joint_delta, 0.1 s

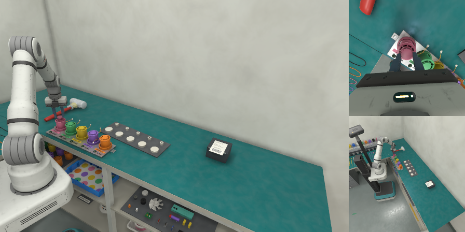R joints -56 36 101 0 44 -1, 366 452 106, 0 0 -100, 84 -54 0, 32. Torso joints 499. Base. Camera -89 -823 807, 68 55 -48, 66 -75 7

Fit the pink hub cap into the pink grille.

R500503501500496500468 B500500500
